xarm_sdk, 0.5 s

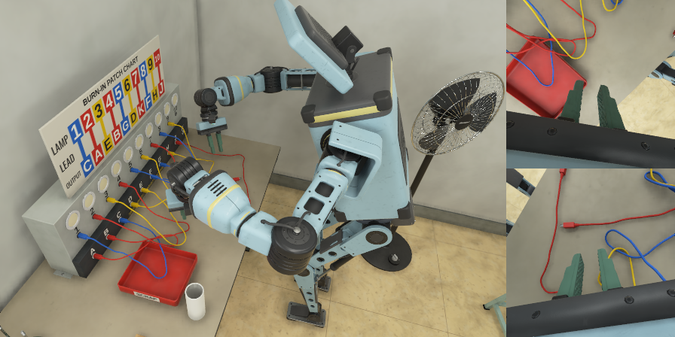R 515 12 109, -34 35 -87, 72 70 0, 22. L 440 430 207, 11 -21 -97, -85 -53 2, 22. Base. Camera 106 1056 1016, 18 -72 -67, -96 -28 5
right.set_servo_cartesian([514.9, 11.6, 109.3, -180.0, -29.6, 134.2])
right.set_gripper_position(168)
left.set_servo_cartesian([439.9, 429.7, 206.6, 179.1, -13.9, -57.8])
left.set_gripper_position(168)
base.move(0.0, 0.0, 0.0)

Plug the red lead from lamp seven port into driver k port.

right.set_servo_cartesian([478.5, 29.5, 99.9, -180.1, -29.7, 166.8])
